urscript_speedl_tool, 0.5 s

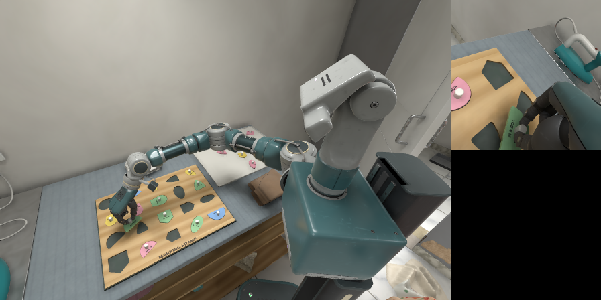R -348 666 452, 1 100 1, -63 2 -77, 2, tips 15 35 124, 16 59 125, 6 45 64, -10 41 58, -22 42 52. Base. Camera 735, 1 60 80, 100 -2 0

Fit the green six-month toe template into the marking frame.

speedl(in_tool([-0.027, 0.125, 0.027, 0.00, 0.00, -0.04]), a=5)
rq_move(254)
set_thumb([0.000, 0.000, 0.000])
set_index([0.000, 0.000, 0.000])
set_middle([0.000, 0.000, 0.000])
set_ring([0.000, 0.000, 0.000])
set_little([0.000, 0.000, 0.000])
set_base([0.000, 0.000, 0.000])
